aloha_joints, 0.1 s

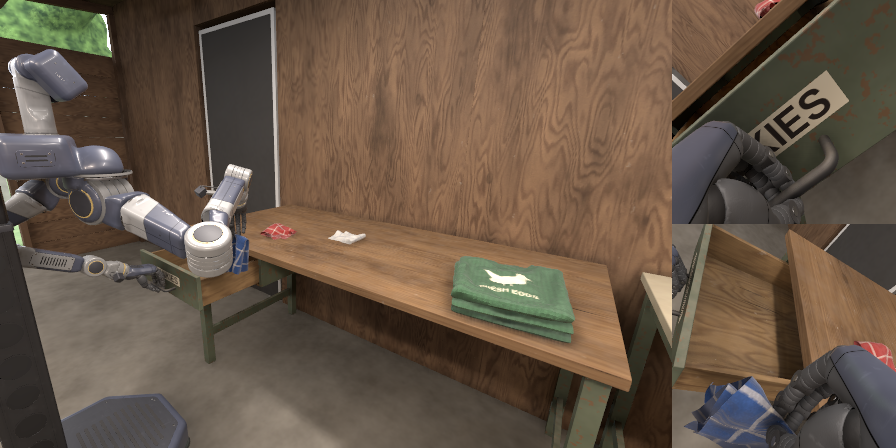R joints 66 75 -71 108 98 -79 -26, 423 -188 921, 0 0 -100, 41 91 0, 0, tips 16 41 122, 21 56 125, 4 57 124, -12 53 122, -27 55 109. L joints 17 -54 -16 116 -8 -4 -7, 299 135 671, 38 1 -92, -92 0 -38, 0, tips 19 -44 122, 20 -59 125, 4 -57 125, -13 -60 122, -25 -57 110. Torso joints 475. Base. Camera -144 -1081 1243, 76 60 -26, 63 -78 2
[0.299, -0.944, -0.282, 2.020, -0.145, -0.066, -0.121, 0.00, 0.019, -0.044, 0.122, 0.020, -0.059, 0.125, 0.004, -0.057, 0.125, -0.013, -0.060, 0.122, -0.025, -0.057, 0.110, 1.153, 1.315, -1.241, 1.888, 1.702, -1.374, -0.455, 0.00, 0.016, 0.041, 0.122, 0.021, 0.056, 0.125, 0.004, 0.057, 0.124, -0.012, 0.053, 0.122, -0.027, 0.055, 0.109, 0.475, 0.000, 0.000, 0.000]

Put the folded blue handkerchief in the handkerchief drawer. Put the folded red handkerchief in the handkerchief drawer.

[0.280, -0.986, -0.261, 2.039, -0.135, -0.053, -0.111, 0.00, 0.017, -0.058, 0.116, 0.021, -0.047, 0.120, 0.004, -0.052, 0.122, -0.012, -0.055, 0.120, -0.027, -0.054, 0.109, 1.154, 1.316, -1.240, 1.893, 1.702, -1.374, -0.453, 0.00, 0.016, 0.046, 0.120, 0.021, 0.053, 0.123, 0.004, 0.056, 0.124, -0.012, 0.053, 0.122, -0.027, 0.055, 0.110, 0.476, 0.000, 0.000, 0.000]
